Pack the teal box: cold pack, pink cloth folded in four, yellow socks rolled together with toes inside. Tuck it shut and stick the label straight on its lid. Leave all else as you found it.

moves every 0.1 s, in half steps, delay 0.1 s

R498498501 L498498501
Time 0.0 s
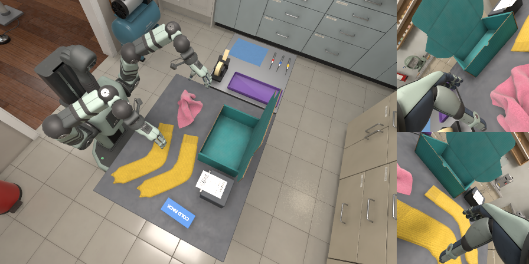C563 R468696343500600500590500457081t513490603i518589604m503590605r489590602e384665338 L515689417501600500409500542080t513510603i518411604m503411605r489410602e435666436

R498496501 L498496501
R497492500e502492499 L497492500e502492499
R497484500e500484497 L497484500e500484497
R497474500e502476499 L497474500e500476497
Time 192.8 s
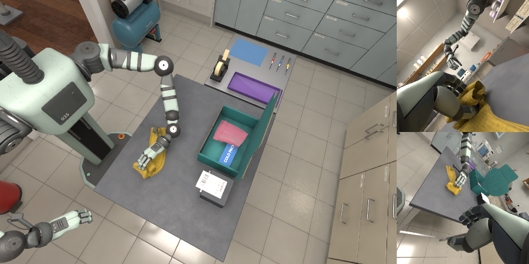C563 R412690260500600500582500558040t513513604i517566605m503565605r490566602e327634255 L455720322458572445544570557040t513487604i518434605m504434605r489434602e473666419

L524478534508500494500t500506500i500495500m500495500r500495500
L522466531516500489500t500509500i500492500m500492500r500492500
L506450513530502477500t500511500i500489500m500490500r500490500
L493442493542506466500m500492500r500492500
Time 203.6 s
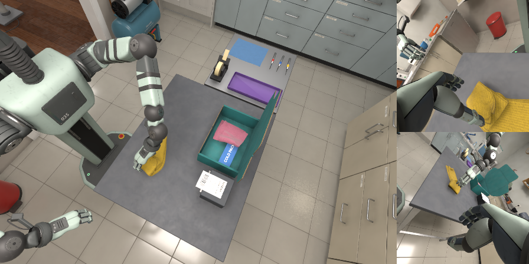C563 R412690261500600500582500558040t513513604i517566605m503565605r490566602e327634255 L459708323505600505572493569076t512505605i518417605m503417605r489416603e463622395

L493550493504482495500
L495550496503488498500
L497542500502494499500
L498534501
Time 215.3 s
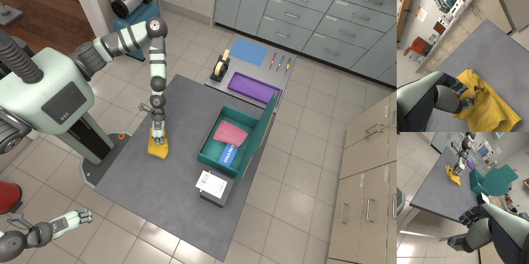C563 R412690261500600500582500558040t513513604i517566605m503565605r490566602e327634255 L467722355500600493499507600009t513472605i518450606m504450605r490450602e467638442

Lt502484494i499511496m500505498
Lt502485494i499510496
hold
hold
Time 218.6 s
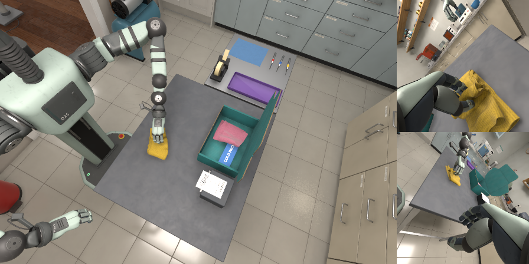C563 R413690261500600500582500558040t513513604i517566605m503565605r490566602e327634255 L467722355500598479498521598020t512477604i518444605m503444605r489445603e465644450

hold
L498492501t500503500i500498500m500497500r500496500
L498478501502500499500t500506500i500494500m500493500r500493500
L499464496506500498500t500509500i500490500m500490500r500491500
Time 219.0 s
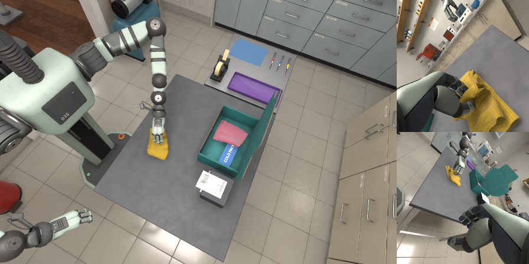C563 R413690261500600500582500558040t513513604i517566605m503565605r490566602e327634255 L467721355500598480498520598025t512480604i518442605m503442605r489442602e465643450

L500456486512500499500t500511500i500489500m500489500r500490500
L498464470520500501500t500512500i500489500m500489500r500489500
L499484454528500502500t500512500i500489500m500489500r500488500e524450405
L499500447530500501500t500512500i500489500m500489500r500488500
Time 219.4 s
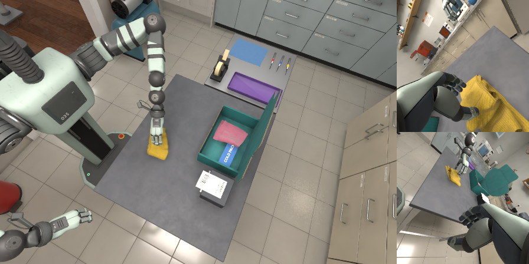C563 R412690261500600500582500558040t513513604i517566605m503565605r490566602e327634255 L467713351500600491498509600051t512492604i518429605m503429605r489429603e465635445

L498506452524500500500t500510500i500491500m500491500r500490500
L497502468517500500500i500494500m500494500
hold
hold
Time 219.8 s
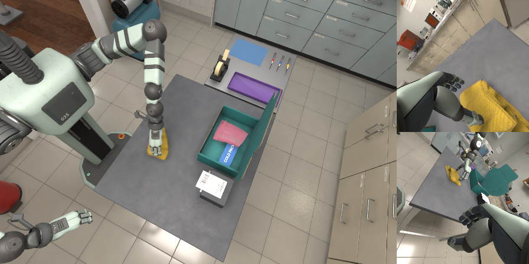C563 R413691260500600500582500558040t513513604i517566605m503565605r490566602e327634255 L467714342500600507498493600073t512504604i518418605m503418605r489417603e468628425

L499500506
hold
hold
L500504493509508499500t501498500i500502500m500502500
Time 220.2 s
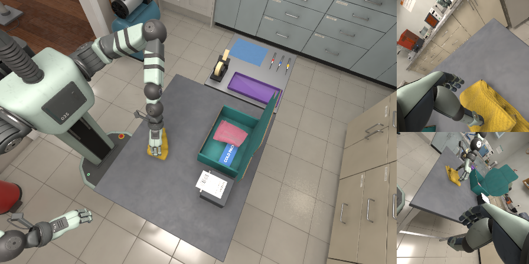C563 R413690261500600500582500558040t513513604i517566605m503565605r490566602e327634255 L467714343500600507498493600074t512504604i518417605m503418605r489417603e468628424

L500508486520518498500t501495500i500506500m500505500r500504499
L501510480529524497500t500492500i500509500m500509500r500507499
L499514478532526497500t500490500i500510500m500510500r500510500
L498516484525522497500t500494500i500505500m500505500r500506500
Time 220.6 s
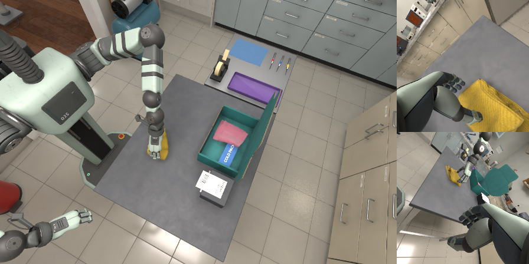C563 R413690261500600500582500558040t513513604i517566605m503565605r490566602e327634255 L467716340503597522511477597061t513498605i518425605m503424605r489422602e468625413

L499518491518516497500t500496500i500505500m500505500r500505500
L500516497509508499500t500496500r500505500
L500518500m500501500
L500522500t500500499m500501500r500501500
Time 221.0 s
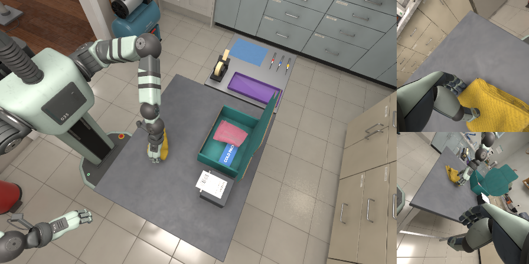C563 R412690260500600500582500558040t513513604i517566605m503565605r490566602e327634255 L467719338507594533520466592049t513492605i518431605m503430605r489430602e466625401

L498524501t500498500i500502500m500503500r500502500
L498518504t500498500m500501500r500504500
L500508507502500499500t500490500i500505500m500502500r500506500
L502504510t501484498i500509499m500504499r500505500
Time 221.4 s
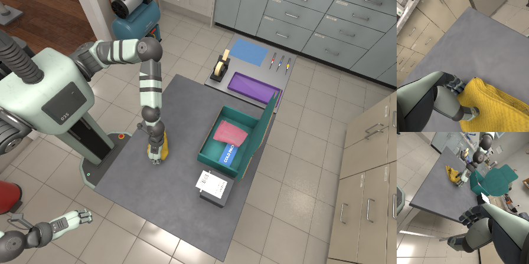C563 R412690260500600500582500558040t513513604i517566605m503565605r490566602e327634255 L467723337507594533520467592045t513490604i518433605m503432605r489433602e467627399

L502504510t501482497i500510499m500506499r500504500
L501504509503500500500t501485497i500510499m500507500r500505500
L500500507t501489498i499508499m500507500r500506500
L499500508500500500500t500492499i499507499m500506500r500507500
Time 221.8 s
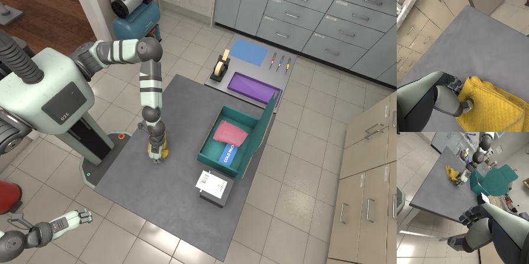C563 R413690261500600500582500558040t513513604i517566605m503565605r490566602e327634255 L468724339507594534520465591018t514472602i518444604m503439604r489439602e467627399

L499500508496500501500t500493498i500506499m500506499r500506500
L501498509493500500500t500494498i500506499m500505499r500506500
L501498509494500502500t500494498i500506499m500505499r500505500
L500500507498500501500t500494499i500506499r500504500
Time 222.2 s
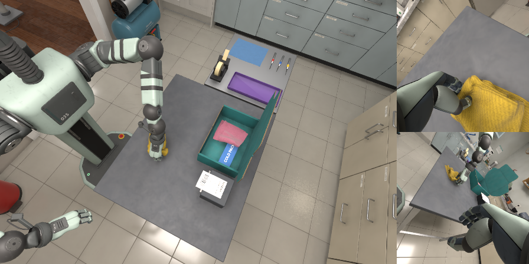C563 R412690261500600500582500558040t513513604i517566605m503565605r490566602e327634255 L468724340507595532520468592007t514467601i517448604m503445604r489446602e467628401

L500500507504500499500t500494498m500503500r500503500
L500498507506500498500t500493498i500507498m500503500r500503500
L500498507508500497500t500492498m500503500r500503500
L499500506510500498500t500492497m500503499
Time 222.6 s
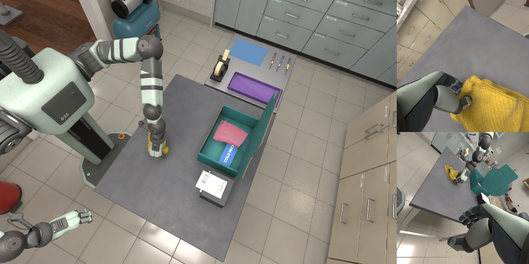C563 R412690260500600500582500558040t513513604i517566605m503565605r490566602e327634255 L468724341507594534520465592005t514467602i518449604m503448604r489449603e467627401

L499500506510500498500t500491497i500508498m500503499r501503499
L499498506508500497500m500504499
hold
Lt500490496i499509497r500502500
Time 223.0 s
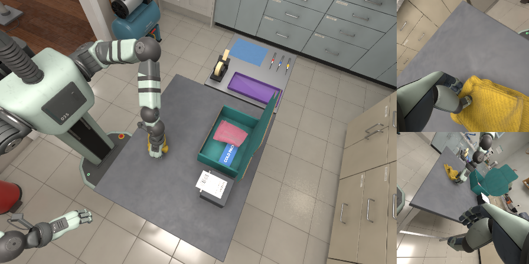C563 R412690260500600500582500558040t513513604i517566605m503565605r490566602e327634255 L468724342509591540519459589004t514467602i518450605m503449604r490452602e466626398

Lm500503499r500502500
Lr500502500
hold
Li500509497
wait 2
Lm500503499
L500500503t500489496
L501500504r500502500
hold
Li499510497m501504499
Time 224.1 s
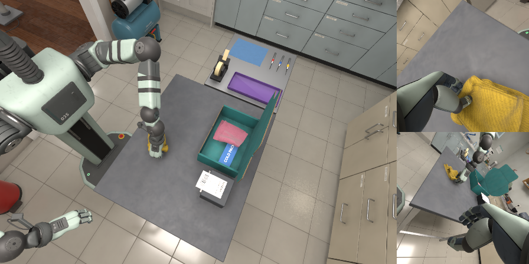C563 R412690261500600500582500558040t513513604i517566605m503565605r490566602e327634255 L468724342509591540519459589004t514466602i518450605m503450604r489453602e466626398

hold
hold
Lt500488496
Li500510496
Lm500504498r500502499
Li500511496
hold
hold
Lr500501500
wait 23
L498486511485496503500
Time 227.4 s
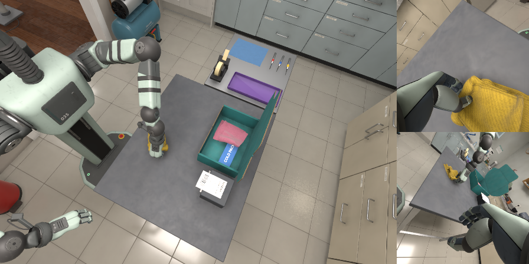C563 R412690261500600500582500558040t513513604i517566605m503565605r490566602e327634255 L468724342509591540519459589003t514467603i517450605m504451605r489455602e466626398

L499474520469490507500
L500466532457488508500e520518625
L498464538453486506500t500488495
L495464545450486506500
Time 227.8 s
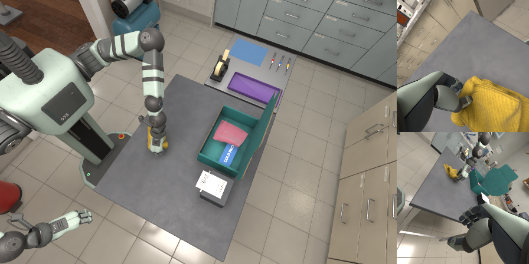C563 R412691260500600500582500558040t513513604i517566605m503565605r490566602e327634255 L468720344504597523515476596003t514466603i517450605m504451605r489455602e468627414

L492470552450486506500
L491478557452486505500
L490484559451486503500
L490494559450486501500
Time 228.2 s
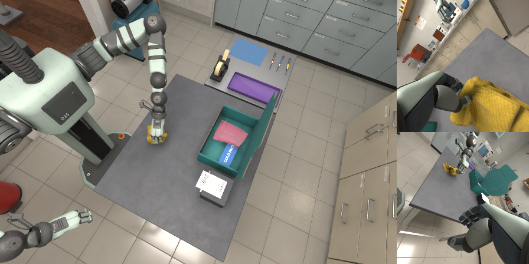C563 R412690261500600500582500558040t513513604i517566605m503565605r490566602e327634255 L467714354500599487506513599003t514466603i517450605m504451605r489455602e465636446

L490504559451486500500
L489514557451486500500
L491522553453488499500
L492528545459490497500
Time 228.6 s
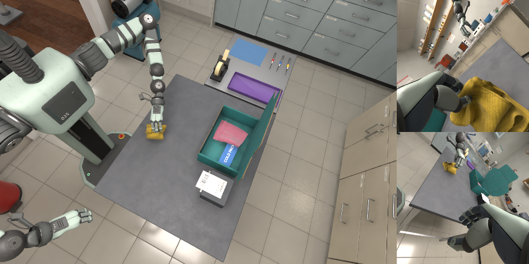C563 R413690261500600500582500558040t513513604i517566605m503565605r490566602e327634255 L465714365502588453496547588003t514466603i517450605m504451605r489455602e449654471

L495528535469492497500
L497518520482494498500
hold
hold
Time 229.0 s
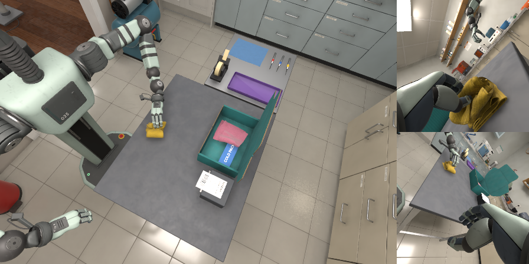C563 R413690261500600500582500558040t513513604i517566605m503565605r490566602e328634255 L464719371507575434492567574003t514466603i517450605m504451605r489455602e444660476

L498498501
hold
hold
hold
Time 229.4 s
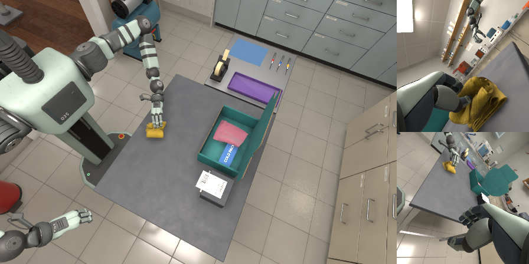C563 R413690261500600500582500558040t513513604i517566605m503565605r490566602e328634255 L464719371507574433492567574003t514466603i517450605m504451605r489455602e444660476

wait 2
L497498510
L496496515
L498494511t500492497i500508497m500503499r500499500
L498494504t499500500i500503499m499500500r500496500
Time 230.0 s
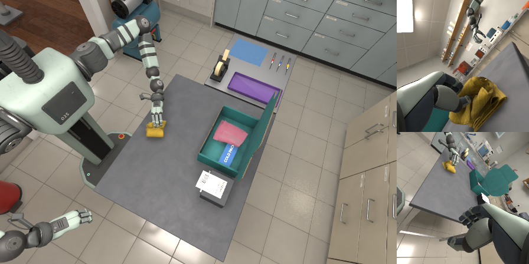C563 R413690261500600500582500558040t513513604i517566605m503565605r490566602e328634255 L464719373507574433492567574003t514466603i517450605m504451605r489455602e441661477

L499494498t499507502i500498500m500497501r501493499
L499494498i500499500m500498500
L499494498t499509501i500495500m500495500r500493500
Lt499504500i500499500m500499500r500498500
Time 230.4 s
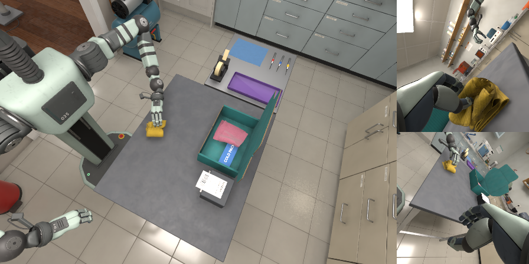C563 R413690261500600500582500558040t513513604i517566605m503565605r490566602e328634255 L464718373507574433492567574010t513471605i518449606m503449605r490449602e440661478

L500496500t499504500i500497500m500497500r500497500
L500494503t500500499i500499500m500499500r500499500
L497494517t500503500i500496500m500496500r500496500
L493494529503502500500t500501500i500499500m500499500r500499500
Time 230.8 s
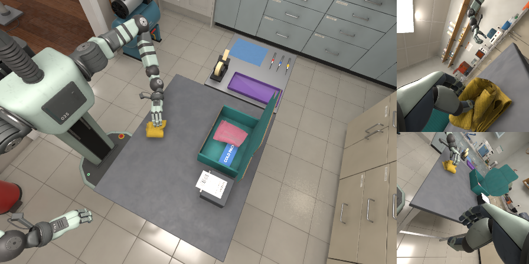C563 R413690261500600500582500558040t513513604i517566605m503565605r490566602e328634255 L464717373507574433492567574018t513476605i518446606m503446605r490445602e440661478

L495478531514502502500t500504500i500496500m500496500r500496500
L496460522528502502500t500506500i500494500m500494500r500494500
L495446503545502505500t500509500i500491500m500491500r500490500
L496444481556500507500t500511500i500489500m500489500r500489500
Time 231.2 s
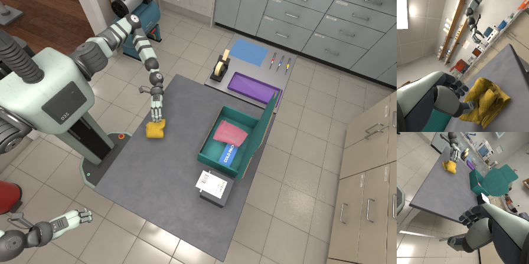C563 R412690261500600500582500558040t513513604i517566605m503565605r490566602e328634255 L463712379506581441492559580026t512480604i518441606m503441605r490441602e428664484

L498452462561500506500t500512500i500489500m500489500r500489500
L498462452561500506500t500512500i500489500m500489500r500489500
L495472452554500504500t500512500i500489500m500489500r500489500
L496480459544500503500t500512500i500489500m500489500r500490500
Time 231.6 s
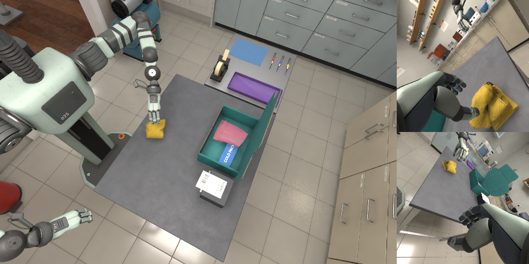C563 R413690261500600500582500558040t513513604i517566605m503565605r490566602e328634255 L463703373501598479490521597052t512493605i518428606m503428605r490427602e447653474

L494490477526500502500t500511500i500492500m500489500r500491500
L495496493t500510499i500491499m500489500r500492500
Li500494499r500494500
Li500496499r500495500
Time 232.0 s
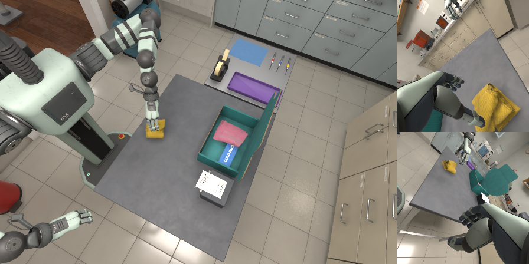C563 R412691260500600500582500558040t513513604i517566605m503565605r490566602e327634255 L463700367501600500490500599080t512507604i518415605m503414606r490415602e458640459

hold
hold
L497508492508502501500t500494502i500502501m500502500r500502500
L497518482518502502500t500490501i500506501m500506500r500506500
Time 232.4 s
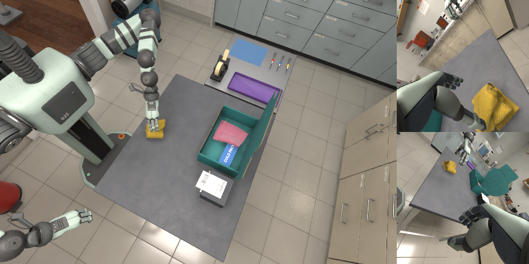C563 R413690261500600500582500558040t513513604i517566605m503565605r490566602e327634255 L463700368500600500490500599080t512510603i518411604m503410606r489410602e458640459

L498526477524504503500t500487501i500509501m500509500r500509500
L499528474526504502500t500488500i500510500m500510500r500510500
L497528475527504500500t500491500i500510500m500511500r500511500
L497528475528506502500t500497500i500504500m500510500r500506500
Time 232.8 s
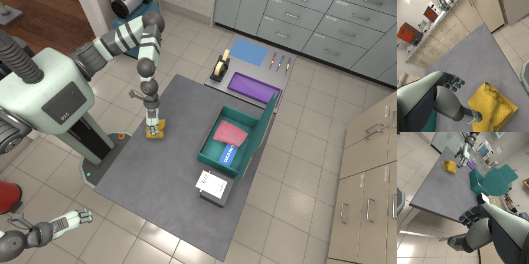C563 R413690261500600500582500558040t513513604i517566605m503565605r490566602e327634255 L463705364499599516492484598064t512497605i518421606m503419606r490419602e465634445

L497528475527506503500t500497500i500504500m500505500r500505500
L498530477526504502500t500499500i500499500m500500499r500504500e517496410
L498530484520502501500t500494500i500502500m500499500
L499530491514502500500t500500499i500501500m500502500r500501500
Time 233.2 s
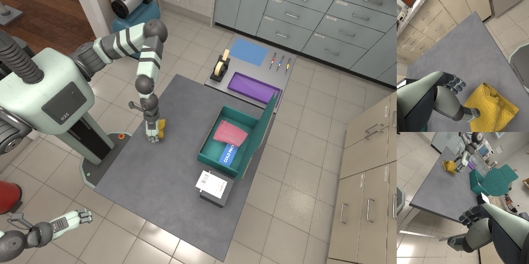C563 R412690261500600500582500558040t513513604i517566605m503565605r490566602e327634255 L462711359498593535496465593053t512493605i518427606m503427605r490427602e469631426

L499532498510502500500t501500500i500500499m500501500
L498530501507500500500t501494500i500504500m500504500
L500528503504500499500t500501500i500502500m500501500
L500526503503500500500t500499500i500502500m500501500r500502500
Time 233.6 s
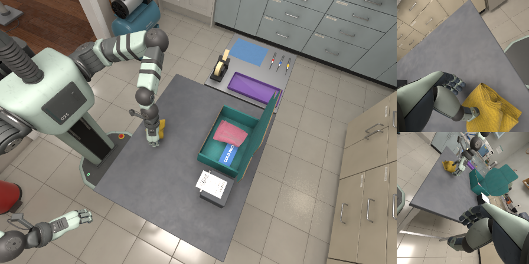C563 R412690261500600500582500558040t513513604i517566605m503565605r490566602e327634255 L462718357498590544497456590049t513490605i518428605m503428605r490428602e471633417

L501516504503500500500t499500500r500504500
L500506507t500494500i500503500m500502500r500506500
L499502508t500499500i500502500r500501500
L499502508502500499500t500497500i500505500m500505500r500502500
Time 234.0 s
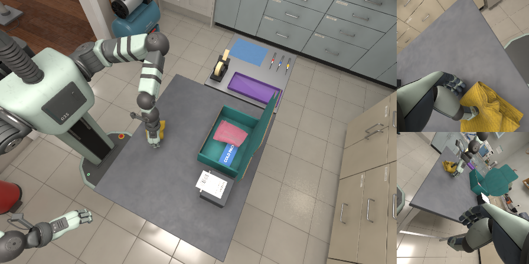C563 R412690260500600500582500558040t513513604i517566605m503565605r490566602e327634255 L462722358498589546497454589045t513488605i518430605m503430605r490432602e471634415

Lt500498500i500505500m500505500r500503500
L499500506t500496500i500505500m500505500r500505500
L499500508498500501500t500496500i500505500m500505500r500505500
L499500508494500499500i500502500m500501500r500506500
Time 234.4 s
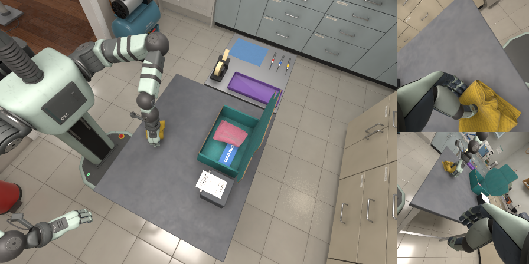C563 R412690261500600500582500558040t513513604i517566605m503565605r490566602e327634255 L462722359498589547497453588037t513485605i518436605m503435605r490435602e471634415

L499500508490500500500t500491498i500505499m500503499r500505500
L499498508488500501500t501484496i500509498m500505498r500505500
L499498508490500500500t501484496i500509498m500506499
L499498508492500499500t501488497i500507499r500503500
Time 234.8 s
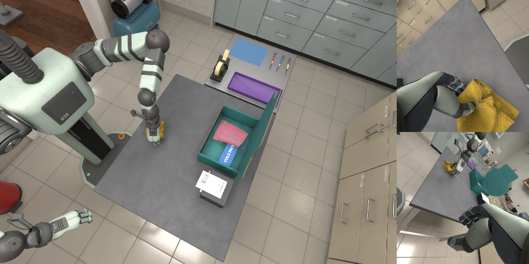C563 R412690261500600500582500558040t513513604i517566605m503565605r490566602e327634255 L462722360498591541497459591023t513477603i518442604m503439604r490442602e471635420

L499498506t500492498i500505499m500504500r500503500
L499498506t500494498i500505499m500504499r500504500
L499498508503500500500t500494498i500506499m500504499
L499498508t500494498m500504499r500503500
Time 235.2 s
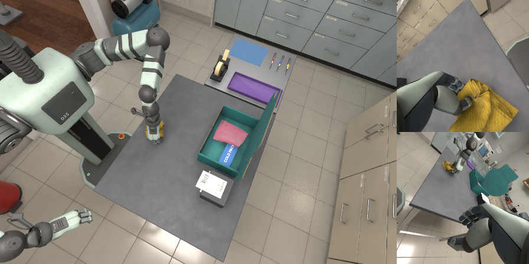C563 R412690261500600500582500558040t513513604i517566605m503565605r490566602e327634255 L462722361499592538497462592009t514468601i518447604m503444604r490446602e471636424

L499498506503500500500t500494499i499506499m500503500
L499498506503500500500t500493498m500503500r500502500
L499498506503500500500t501492498i499506499m500503500r500502500
Lt501491497i500507498m500504499r500503500
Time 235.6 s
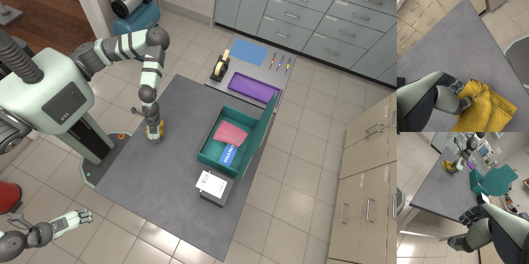C563 R412690261500600500582500558040t513513604i517566605m503565605r490566602e327634255 L462722362498592540497460591008t514468602i517448604m503446604r490448602e471635423

Li500508498
Lm501504499r500503500
hold
L500498503497500500500t500490497i500508497m500504499
L498488511483500500500
